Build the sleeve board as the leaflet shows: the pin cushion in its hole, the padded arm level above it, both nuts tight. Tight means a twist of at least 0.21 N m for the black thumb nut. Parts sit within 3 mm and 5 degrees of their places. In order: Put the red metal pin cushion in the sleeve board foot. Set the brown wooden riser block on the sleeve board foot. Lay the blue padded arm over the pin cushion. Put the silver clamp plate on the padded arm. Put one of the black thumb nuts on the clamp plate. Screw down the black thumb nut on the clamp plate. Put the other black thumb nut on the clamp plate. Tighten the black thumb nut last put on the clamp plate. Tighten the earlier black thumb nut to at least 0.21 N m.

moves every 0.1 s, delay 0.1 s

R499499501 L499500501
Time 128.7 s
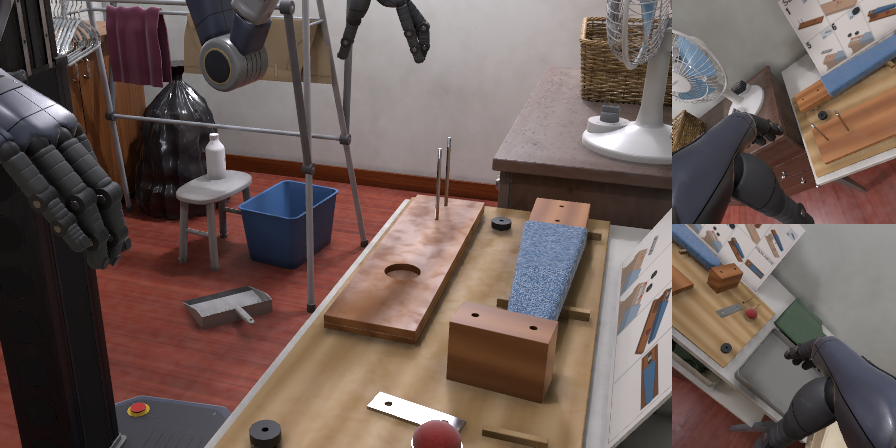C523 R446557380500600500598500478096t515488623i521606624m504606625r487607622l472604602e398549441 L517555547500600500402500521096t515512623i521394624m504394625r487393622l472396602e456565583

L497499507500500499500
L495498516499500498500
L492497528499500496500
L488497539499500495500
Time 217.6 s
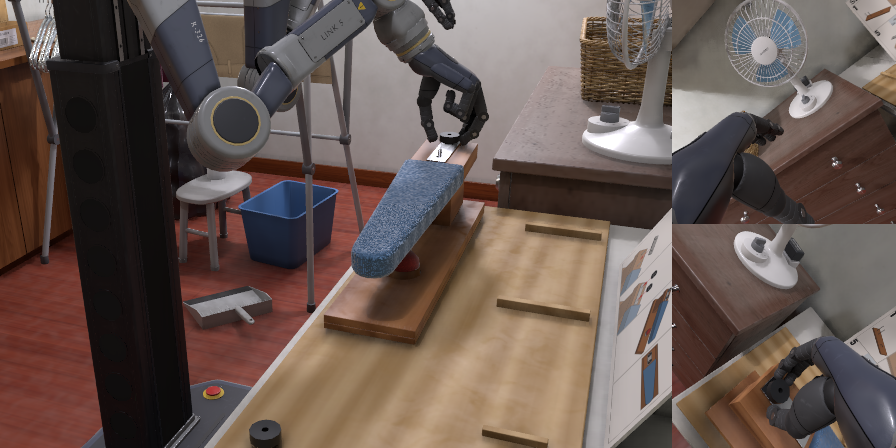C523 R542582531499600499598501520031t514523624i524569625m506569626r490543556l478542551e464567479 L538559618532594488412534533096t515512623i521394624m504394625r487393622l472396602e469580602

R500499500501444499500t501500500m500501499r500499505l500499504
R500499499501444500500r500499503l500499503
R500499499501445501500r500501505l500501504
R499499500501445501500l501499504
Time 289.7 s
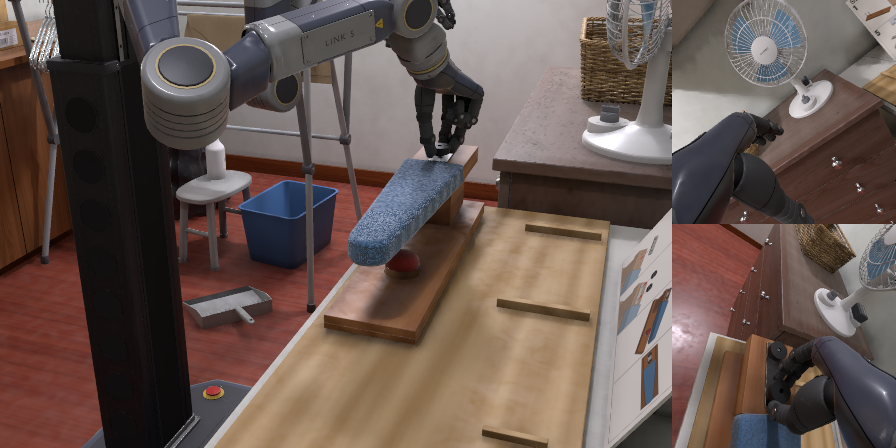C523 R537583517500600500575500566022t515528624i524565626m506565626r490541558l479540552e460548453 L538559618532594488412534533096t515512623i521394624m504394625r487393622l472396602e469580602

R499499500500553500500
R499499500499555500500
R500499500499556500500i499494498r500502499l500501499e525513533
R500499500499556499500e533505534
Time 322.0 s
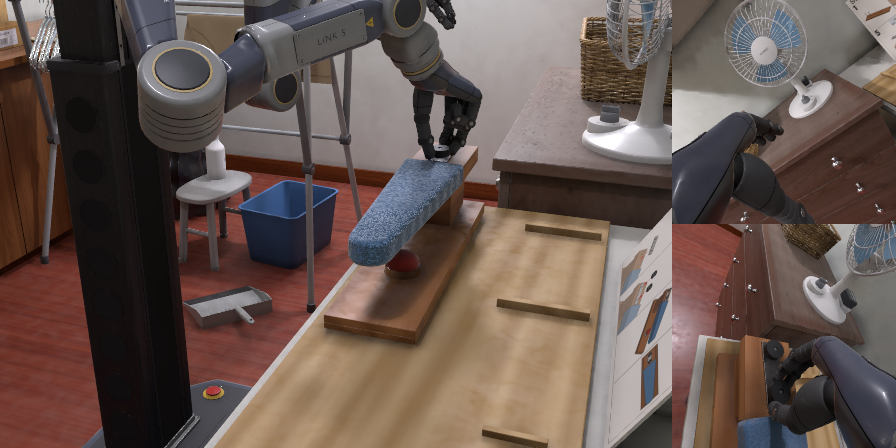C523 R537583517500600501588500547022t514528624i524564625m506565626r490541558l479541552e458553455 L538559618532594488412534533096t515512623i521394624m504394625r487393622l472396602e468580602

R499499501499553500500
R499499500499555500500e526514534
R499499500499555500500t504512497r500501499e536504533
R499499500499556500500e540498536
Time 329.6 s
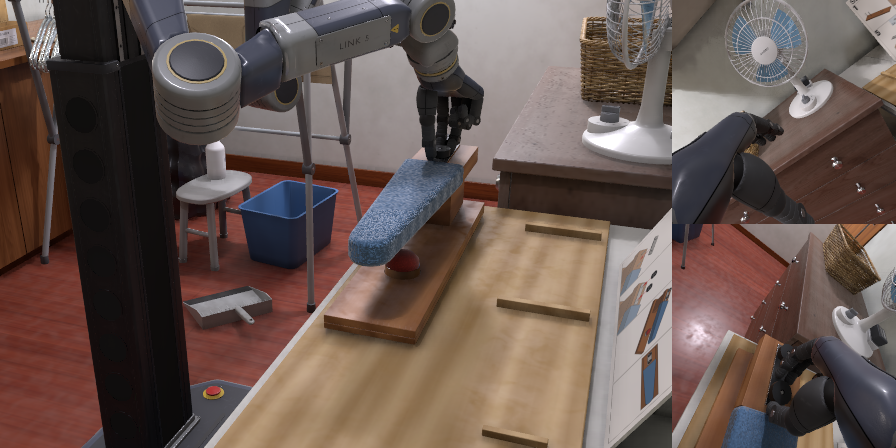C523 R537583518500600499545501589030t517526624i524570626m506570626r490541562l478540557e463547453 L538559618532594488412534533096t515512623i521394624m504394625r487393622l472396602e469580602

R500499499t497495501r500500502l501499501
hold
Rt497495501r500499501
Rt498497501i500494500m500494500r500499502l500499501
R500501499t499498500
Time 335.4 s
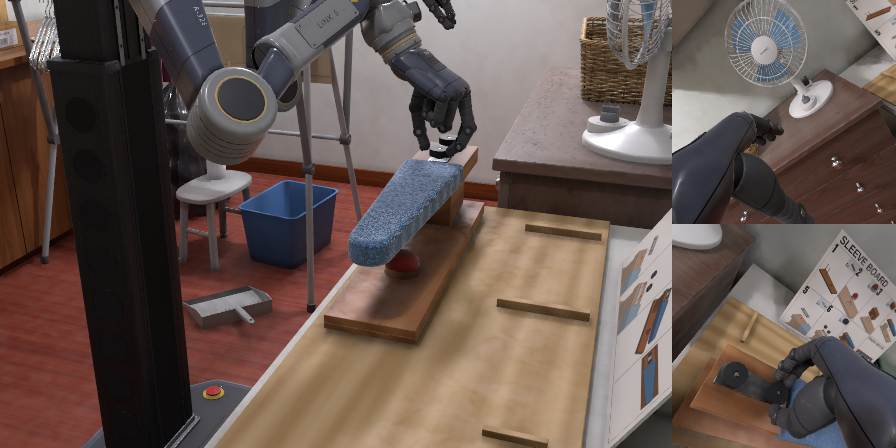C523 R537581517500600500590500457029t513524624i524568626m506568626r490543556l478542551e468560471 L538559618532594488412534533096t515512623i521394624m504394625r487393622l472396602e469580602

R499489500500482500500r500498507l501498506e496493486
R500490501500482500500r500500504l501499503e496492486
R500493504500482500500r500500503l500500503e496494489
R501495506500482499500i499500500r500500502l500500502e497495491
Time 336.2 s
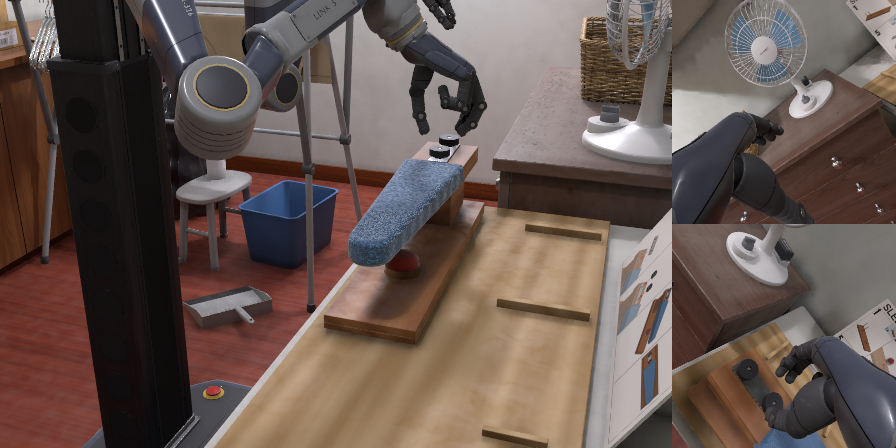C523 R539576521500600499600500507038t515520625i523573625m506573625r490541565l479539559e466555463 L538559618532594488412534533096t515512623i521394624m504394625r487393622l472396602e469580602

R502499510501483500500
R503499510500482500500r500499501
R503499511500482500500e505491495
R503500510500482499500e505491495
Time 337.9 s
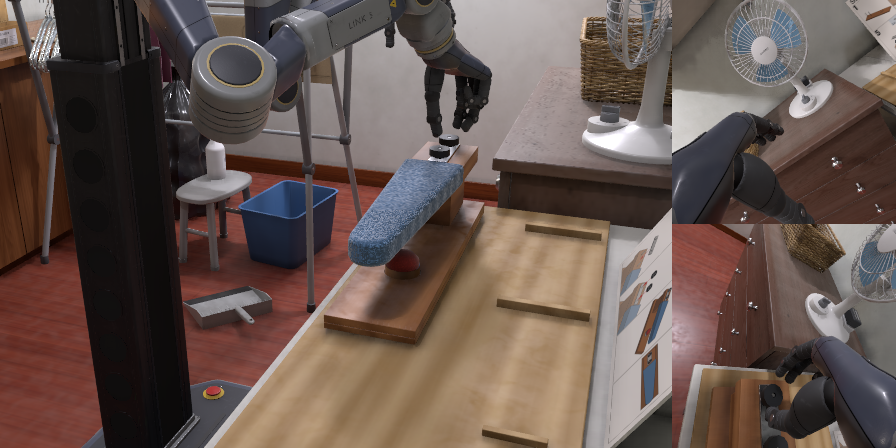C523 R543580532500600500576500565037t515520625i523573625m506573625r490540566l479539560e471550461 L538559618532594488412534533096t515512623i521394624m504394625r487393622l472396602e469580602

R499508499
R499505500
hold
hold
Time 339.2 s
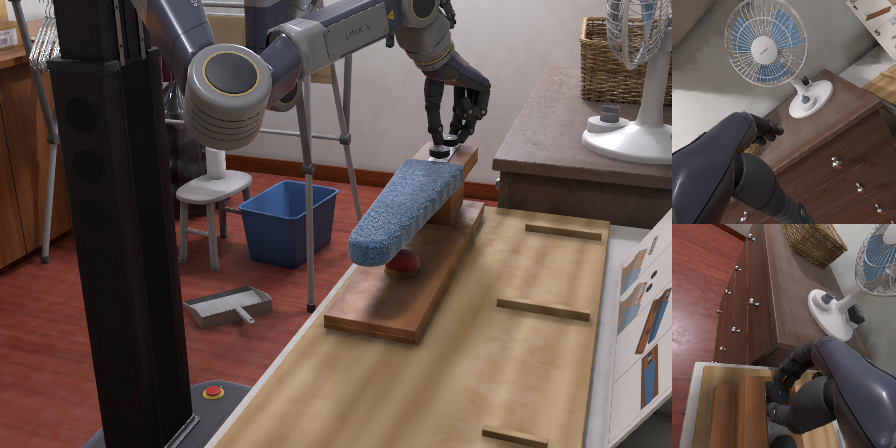C523 R543583532500600500577500564024t515525625i524564626m506564626r490540566l479539560e469552462 L538559618532594488412534533096t515512623i521394624m504394625r487393622l472396602e469580602

R498500500500510500500t503532488i498487495m500488494r500500497l501500497
R499499500500518500500t504534486i498485494m499486493r500500497l501500497e499504504
R499499501500522500500t505533487i498484495m499485494r500500497l501501497
R500499500500523500500m499484493r500500497l501500497
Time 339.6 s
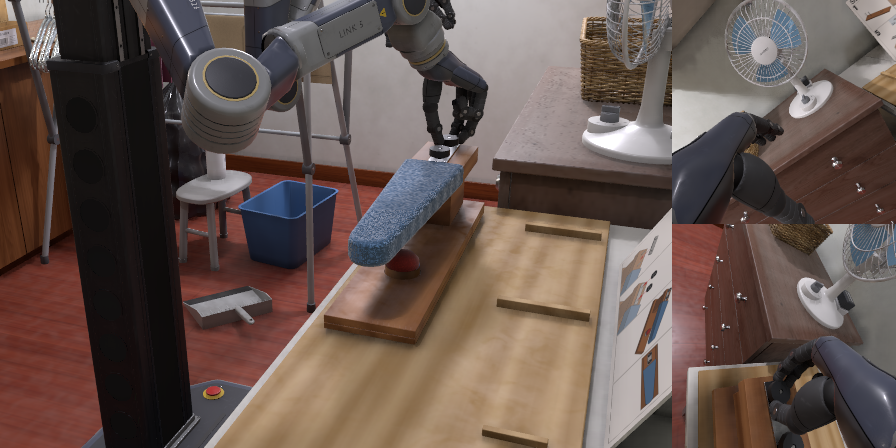C523 R542583532500600500587500549020t513529624i524563625m506565625r490540563l479539557e469553463 L538559618532594488412534533096t515512623i521394624m504394625r487393622l472396602e469580602

R500498499500523499500i497486495r500500497l500500498
R500499499500521499500t509532487r500500497l500500498
R500499498500513500500
Rt512532487i498489496m499482492r500501497l500501498
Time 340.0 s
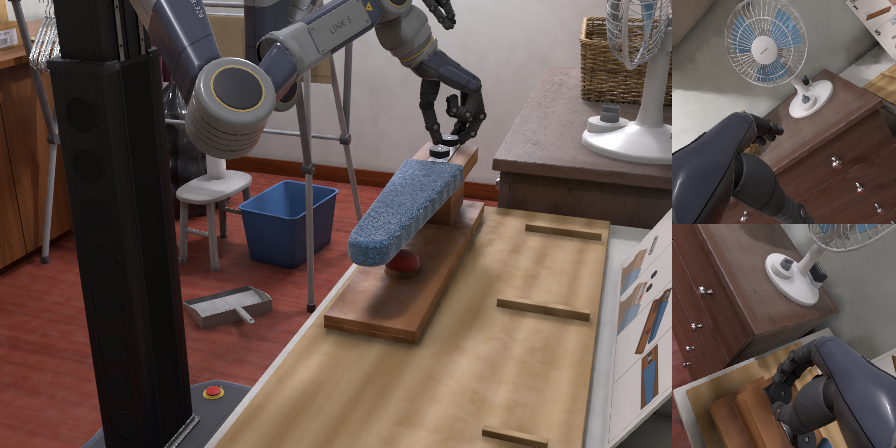C523 R542583532500600501598500519019t509529624i524561625m506566625r490540559l479540553e469557468 L538559619532594488412534533096t515512623i521394624m504394625r487393622l472396602e468580602

hold
Rt513532487l500501498
Rt510525492i498491497m499486495r500501499
Rt503509498i499497499m500495498r500500501l500500501
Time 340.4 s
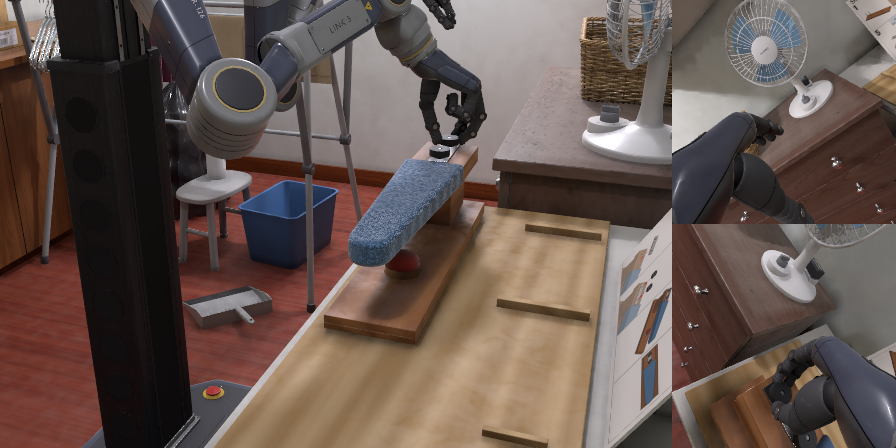C523 R542583532500600501598500519019t511529624i524561625m506566625r490541557l478541552e469557468 L538559618532594488412534533096t515512623i521394624m504394625r487393622l472396602e468580602

R500499498499498500500t499499500i500501500m500501500
R500499498499486500500t499498500i500502500m500502500e499493489
R499499498500473500500t499497500i500503500m500503500
R499499498500467500500t499497500i500504500m500504500
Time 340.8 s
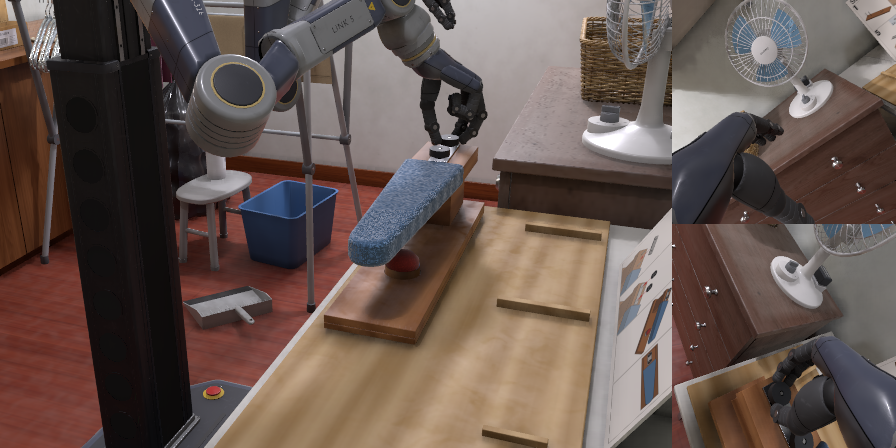C523 R543583532500600500595500532024t511526624i525563625m506567626r490541558l478541553e469556467 L538559618532594488412534533096t515512623i521394624m504394625r487393622l472396602e468580602

R499499499500467500500t502496500i499507500r500500502l501499502
R499499500501479500500t504497500i499507500r500500504l501498503
Rt504499500i499504500r500499503l501498503
Rr500500502l500499503
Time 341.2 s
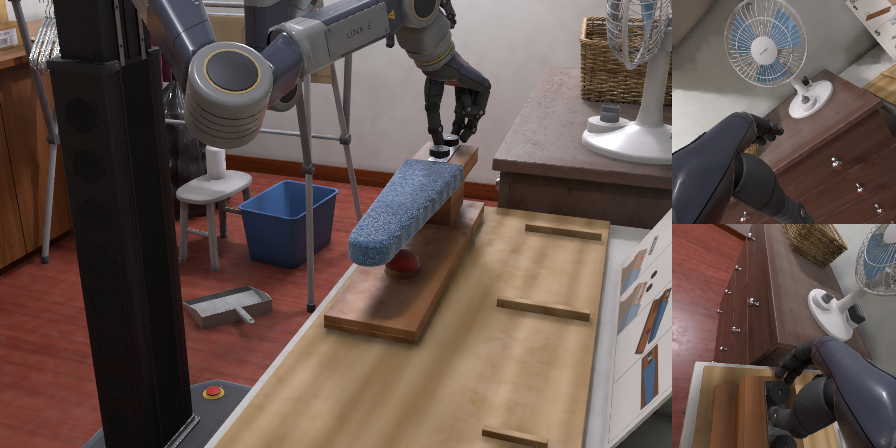C523 R543583531500600500577500564034t513522624i524571625m506571626r490541561l479539555e470551462 L538559618532594488412534533096t515512623i521394624m504394625r487393622l472396602e469580602

R499499500500499500500r500500502
Rt501500500r500500502l500500502
Rr500500502
R499500500t501504500i500497500m500495499r500500503l500501502
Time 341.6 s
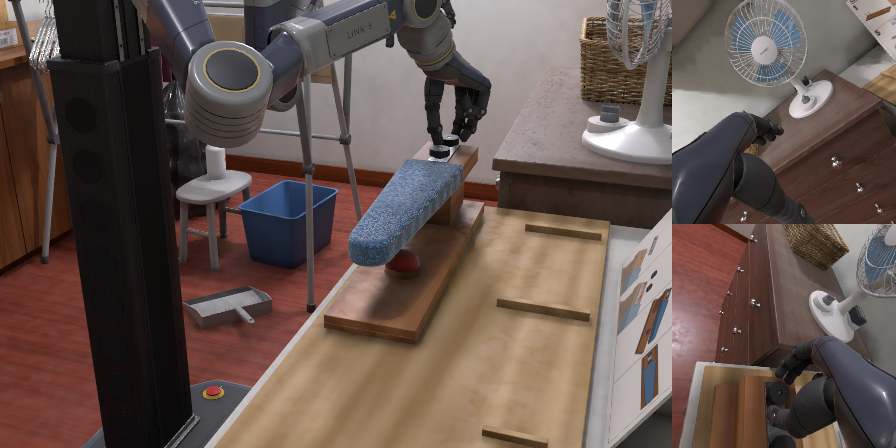C523 R543583531500600500576500565034t514522624i524571625m506571626r490540563l479538558e470551461 L538559618532594488412534533096t515512623i521394624m504394625r487393622l472396602e468580602

Rt500505500i500496500m500494500
R499501499500501500500
Rt500499500i500496500m500495500
Ri500496500m500495500
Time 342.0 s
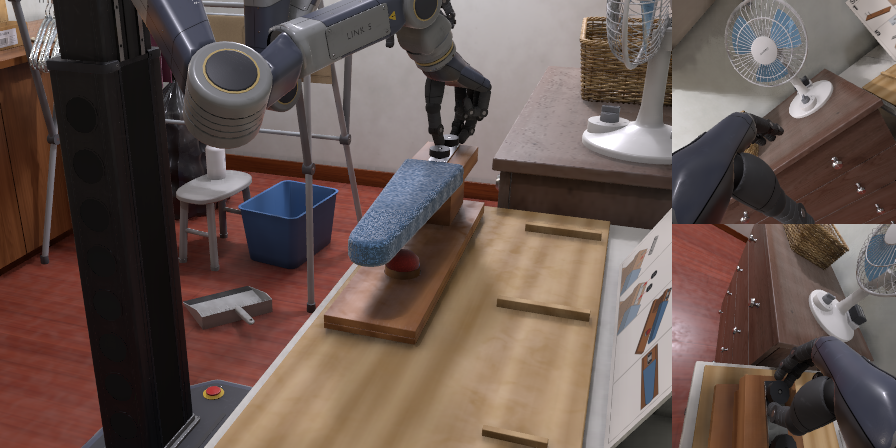C523 R543583531499600500577500564026t515526624i523567625m506566626r490540566l478539559e469551461 L538559618532594488412534533096t515512623i521394624m504394625r487393622l472396602e468580602

R499500500500501500500m500499500
R499500500500503500500t501505499i500499500m500497499
R498499500500510500500t501516496i499495498m499492496r500500498l501500498
R498499500500518500500t502523493i499491497m499489495r500500497e499504503
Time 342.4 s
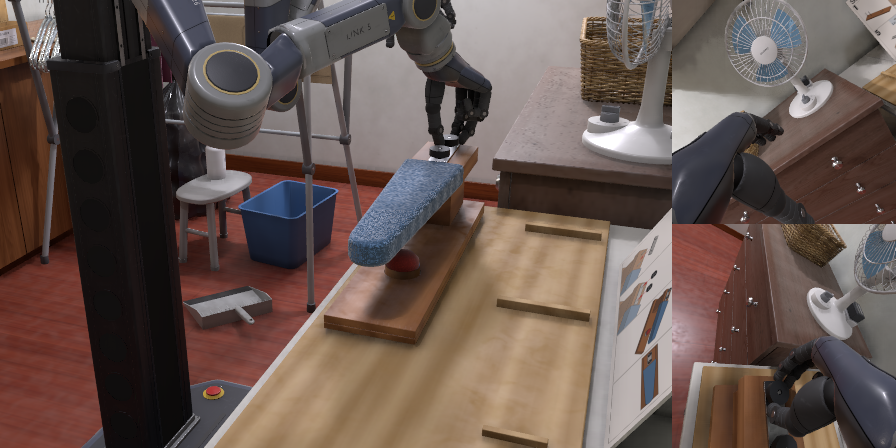C523 R543583531499600500579500561024t515526624i524565625m506564626r490540566l478539559e469551462 L538559618532594488412534533096t515512623i521394624m504394625r487393622l472396602e468580602

R499499500500522499500i499490497m499489495l501500497
R499499500500522499500t505522493m500488495r500500497
R499499500500522500500t508525492i498489497m500486494r500500497l500500498
R499499499499521500500t510528490i497488496m499484493l500500498
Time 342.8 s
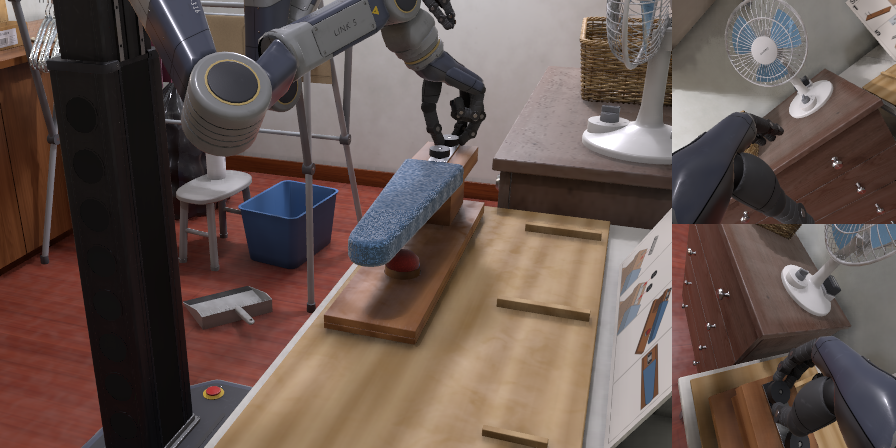C523 R543584531500600501594500534021t509528623i524563625m506564625r490540562l479539556e469554464 L538559618532594488412534533096t515512623i521394624m504394625r487393622l472396602e469580602

R499499499499514500500t512530489m499482492r500500497l500500498
Rl500501498
Rt513530489r500500497l500501498
R499499498
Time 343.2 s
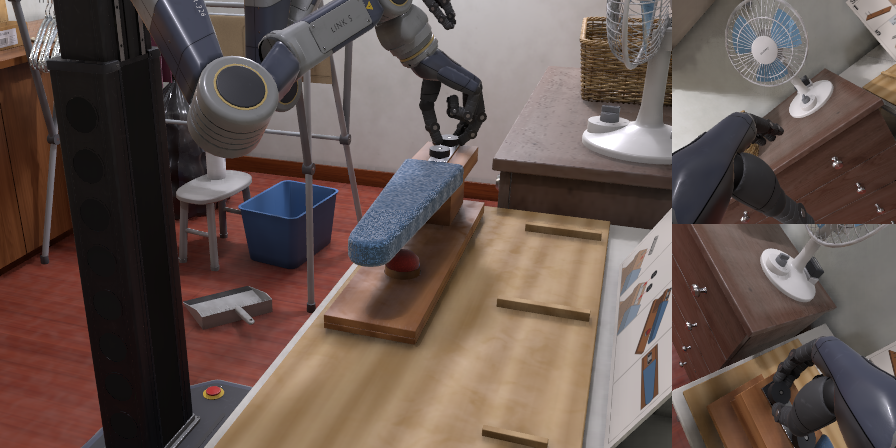C523 R543583532500600500598500519020t510528624i524562625m508565626r491540559l479540554e470556468 L538559619532594488412534533096t515512623i521394624m504394625r487393622l472396602e469580602

R499499498500502500500t513530488r499501498l500501498
R499499498500507500500
R499499498500512500500
R499499498500510500500m497481491r500501499l500501499
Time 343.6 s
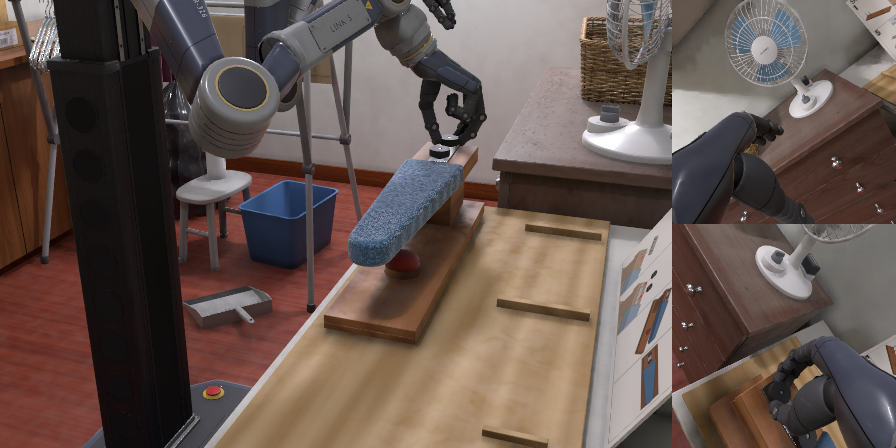C523 R543583532500600500600500510020t514529624i524562625m508565626r490541557l478541552e470557469 L538559618532594488412534533096t515512623i521394624m504394625r487393622l472396602e469580602

hold
hold
Rt509529489r500502499
Rt507522493i498491497m499485494r500501500
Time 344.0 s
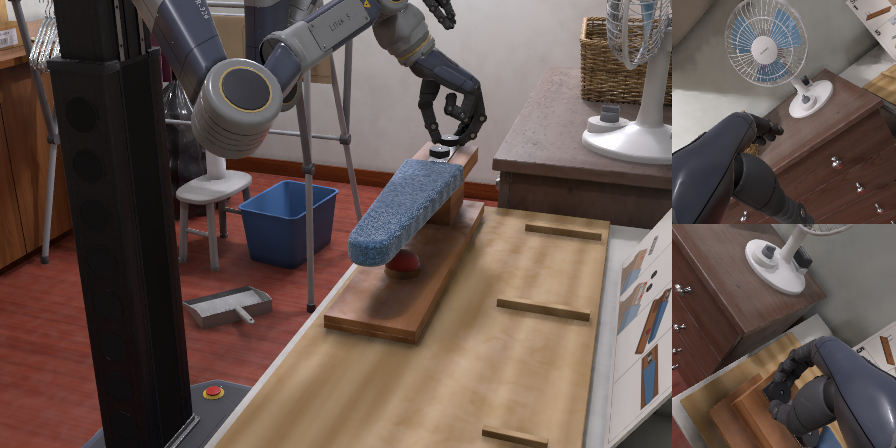C523 R543583532500600501600500507020t514529624i524562624m506565626r490543556l478542551e471557470 L538559618532594488412534533096t515512623i521394624m504394625r487393622l472396602e469580602

Rt502508498i499497499m500495498
R499499498500497500500t500499500i500501500m500501500r500499500
R499499498500483500500t500498500i500502500m500502500r500499500e497493487
R499499498500470500500t501497500i500503500m500503500
R499499499500477500500t500497500i500504500m500504500
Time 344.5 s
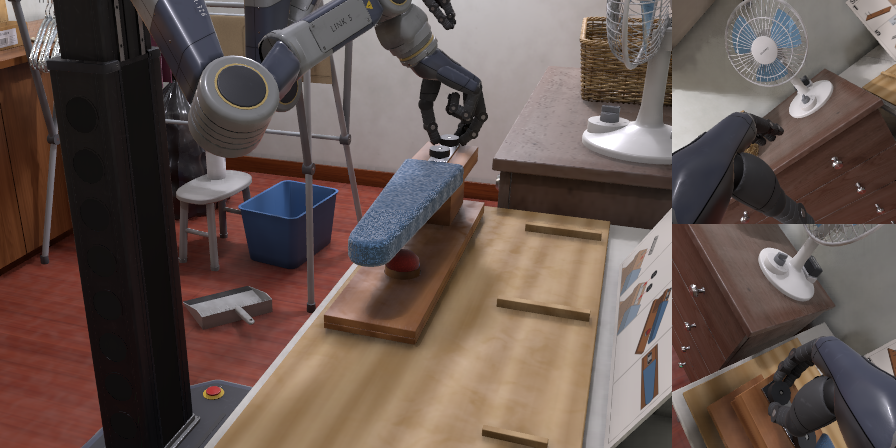C523 R543583532500600500597500523025t514526624i524565625m507567626r490542556l478542551e470556468 L538559618532594488412534533096t515512623i521394624m504394625r487393622l472396602e469580602

R499499500500490499500t500496500i500506500m500504500r500500503l500498504
Rt500498500r500499503l500499503
Rm500501499r500499507l501498506
Rl500500503
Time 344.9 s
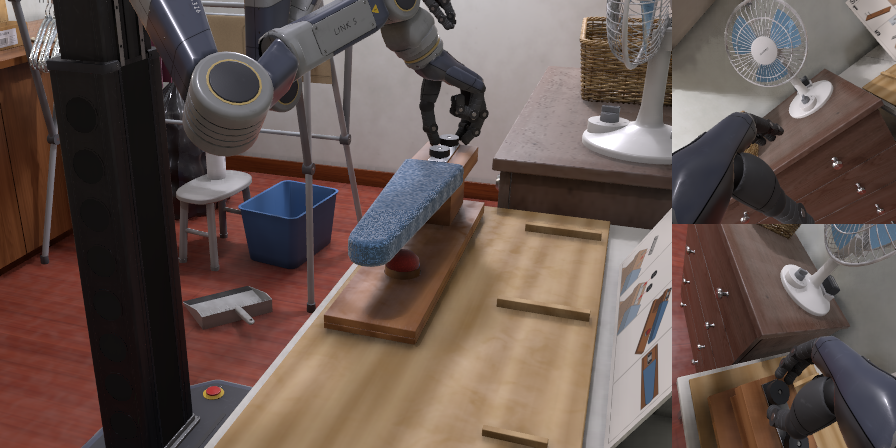C523 R543583531500600500593500537033t514523624i524571625m507571626r490541559l478541554e469554464 L538559618532594488412534533096t515512623i521394624m504394625r487393622l472396602e469580602

Rl500500503
R499500499t501504500i500497500m500495500r500500504l501499503
R500500498500501501500l501499503
R500500498i500497500r500500502
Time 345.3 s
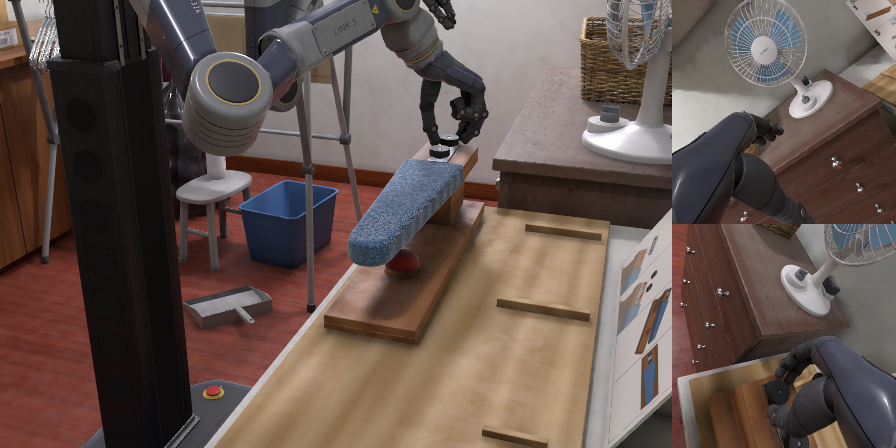C523 R543583531500600500593500537030t515524624i524570625m507569625r490540565l479539558e469554464 L538559618532594488412534533096t515512623i521394624m504394625r487393622l472396602e469580602

Rt500500501i500497500m500495500
Rt500498500m500495500
R499499500500501499500i500497500m500495500
R499499500500506499500i500497501m500501500
R498500500500514500500i500497500m500501499
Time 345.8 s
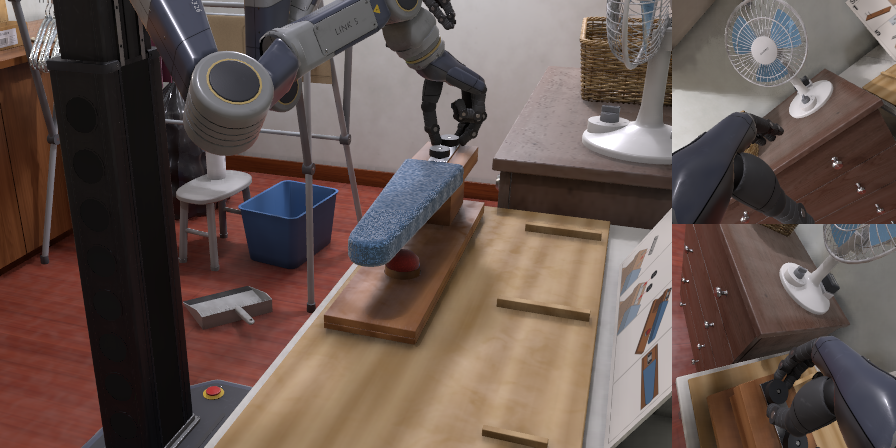C523 R543583531500600500594500535026t515524624i524566625m507563626r490540566l479539560e469555465 L538559618532594488412534533096t515512623i521394624m504394625r487393622l472396602e469580602

R498500500500520500500t500501500i500501500m500498499
R498499500500523500500t501513497i499495498m499491497r500500498l500500499e507504512
R498499499500523500500t502524493i498489496m499486495r500500497l500500497
R498500499500522500500t503531489i497485495m499482492
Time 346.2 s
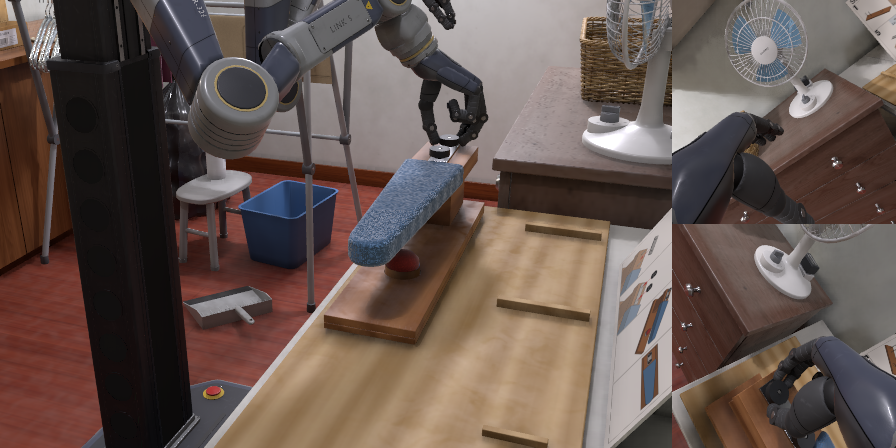C523 R543583531500600501599500510024t515526624i524565625m507564626r490540566l479539559e470557469 L538559618532594488412534533096t515512623i521394624m504394625r487393622l472396602e469580602

R498499500500517500500t504529490i497485495r500500497l501500497
R498499499499509500500i497484495m499483493r500500497l501501498
Rt507528489i498485495l501501498
Rr500500497l500500498
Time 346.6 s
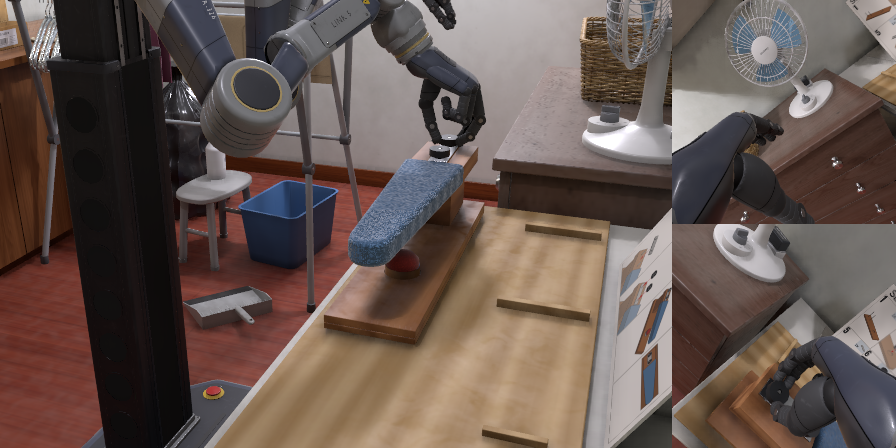C523 R543583531500600500599500485020t512528624i524564625m507562625r490540562l479540555e473558474 L538559618532594488412534533096t515512623i521394624m504394625r487393622l472396602e469580602

Rt508529489l500500498
R498499499500503500500
R498499500500510500500r500501497l500501498
R498499500500511500500
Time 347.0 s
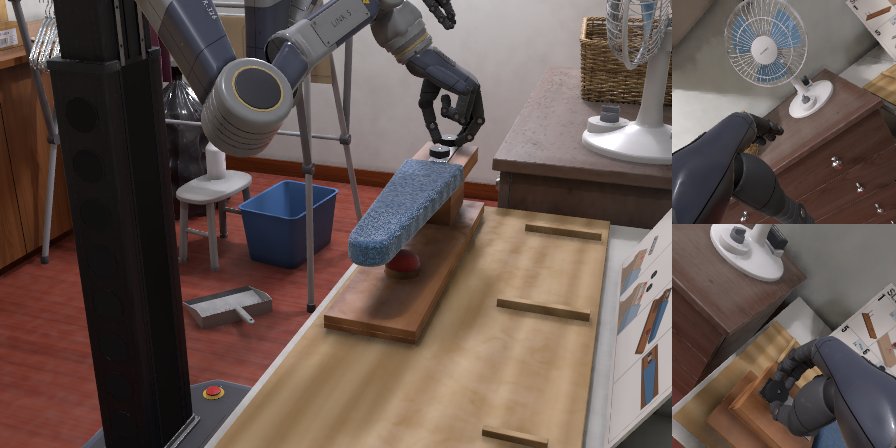C523 R543583531500600500599500484019t513529623i524564625m506562626r491540559l479540553e473558474 L538559618532594488412534533096t515512623i521394624m504394625r487393622l472396602e469580602

hold
Rt510528489i497485495m499483492r499501499l500501499
hold
hold
R498499500500512500500t511528489r500501499e508497507
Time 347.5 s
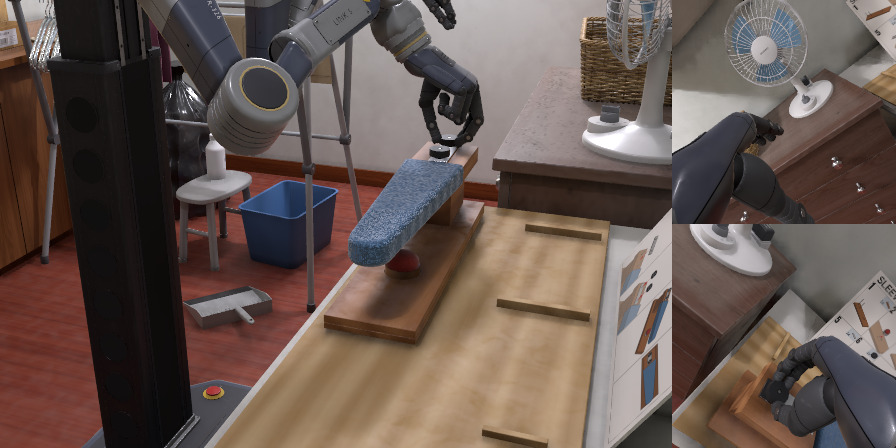C523 R543583531500600500597500474019t511529623i525563625m507562626r490542557l478542551e474558476 L538559618532594488412534533096t515512623i521394624m504394625r487393622l472396602e469580602

R498499500500522500500
R498499500500516500500
R498499500500506500500t514528489m498482491
hold
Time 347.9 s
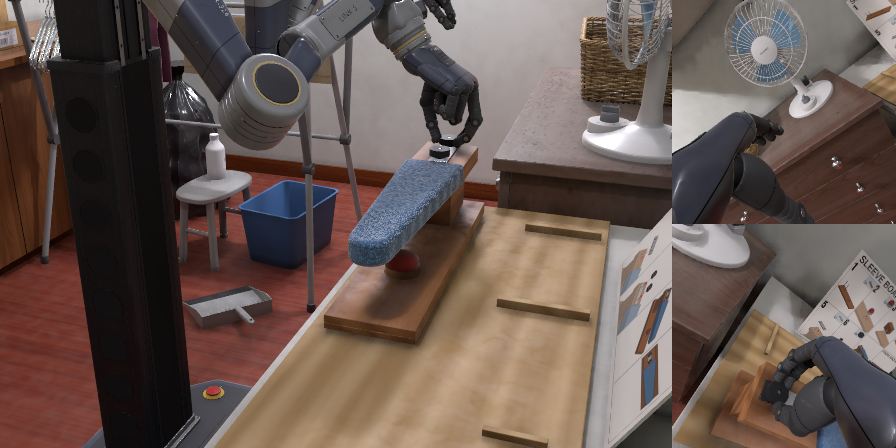C523 R543583531500600500590500456018t509529623i525562625m507562626r490543556l478542551e478558480 L538559618532594488412534533096t515512623i521394624m504394625r487393622l472396602e469580602

Rt516529489
R498499500500503500500
R498499500500513500500
R499499502500520500500i496483494m501488494
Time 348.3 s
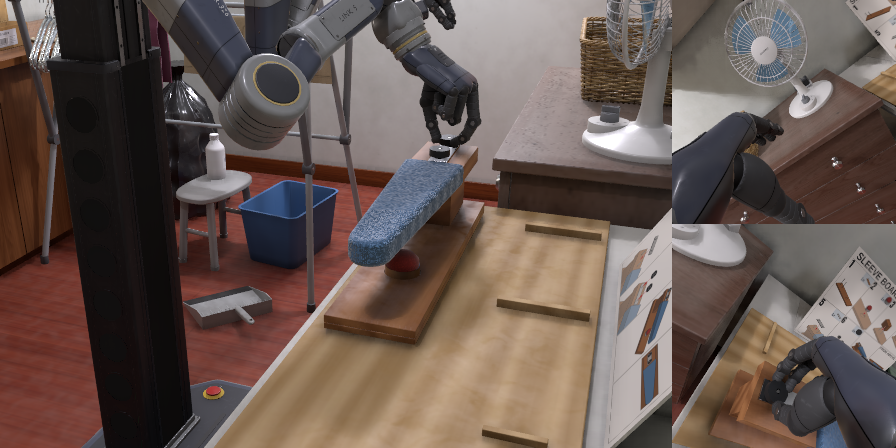C523 R542583530500600500589500454016t511530623i525563625m504559624r490543556l478542551e478558480 L538559618532594488412534533096t515512623i521394624m504394625r487393622l472396602e469580602

R500499503500515500500
R500499503500507500500t515528488i495481492m501491495
hold
hold
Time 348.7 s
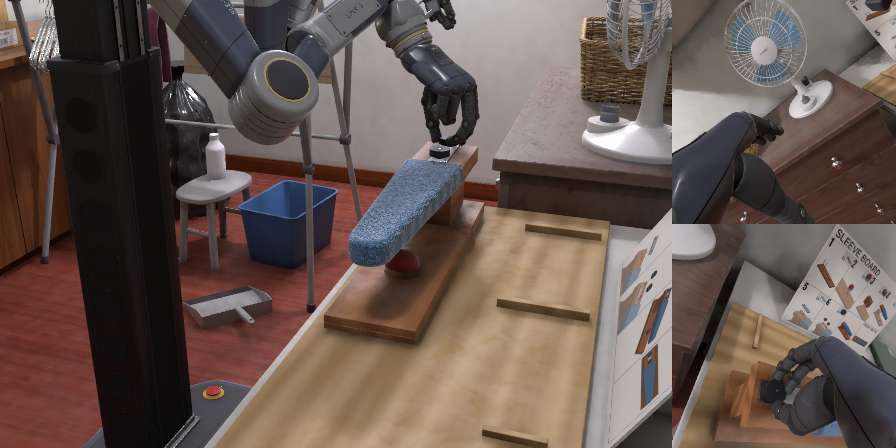C523 R542583530500600499578500437015t510531623i525564625m504557624r490543556l478542551e480558485 L538559618532594488412534533096t515512623i521394624m504394625r487393622l472396602e469580602

R500499502501500500500t513521493i497485495m501493497
Rt505507498i499494499m500498499
Rt499499500i501500500m499502501
R501498504t499498500i501502500m499503501
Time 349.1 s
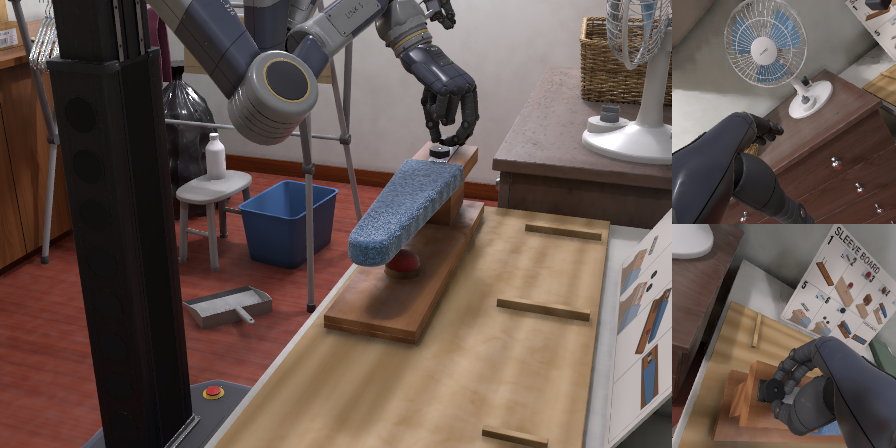C523 R542583530500600500577500437016t511530623i524566626m505557624r490543556l478542551e480558485 L538559618532594488412534533096t515512623i521394624m504394625r487393622l472396602e469580602

R500491503t500497500i501503500m499504500
R499481502t501496500i501504500m500505500
R496470501t503489501i500511500m501516500r500500503l500499501e513487499
R492463500t503482501i499518500m501523501r500499504l501498505e517480494
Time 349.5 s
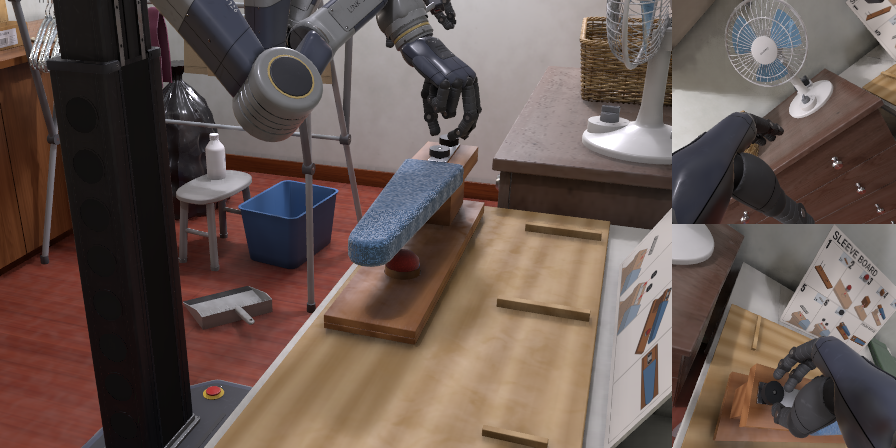C523 R542580531500600500577500437023t510527623i525569626m504561624r490543556l478542551e482556486 L538559618532594488412534533096t515512623i521394624m504394625r487393622l472396602e469580602

R487466498t503480501i499518500m501524501r500498507l500499504e524458477
R484474496t502486500m501515500r500499504l500499503e525444467
R482478493t502493500m501507500r500500503l500500502e519444470
R479477494i499501500m501502500r500500502e513447477
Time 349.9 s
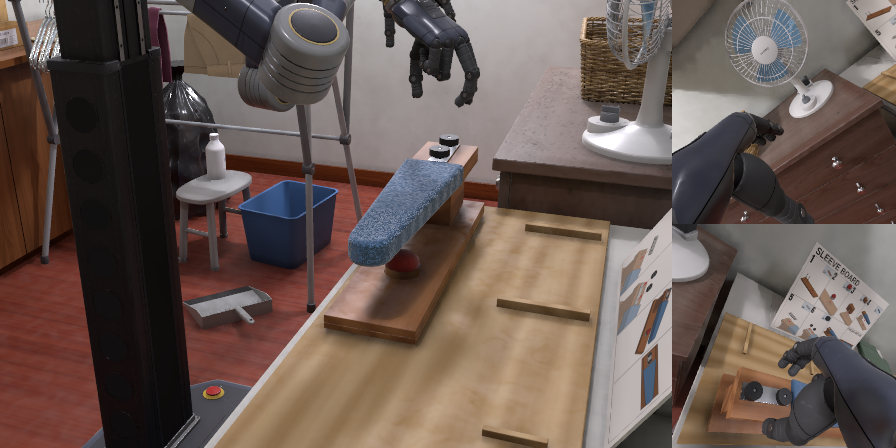C523 R538566530501600500578499437067t514506624i524589626m505587625r490541562l478540555e491540478 L538559618532594488412534533096t515512623i521394624m504394625r487393622l472396602e469580602

R475475495r500500502l500500502e509445480
R475478495r500500502e505452485
R480483495r500500502l500500502e501467489
R488490497e500479495
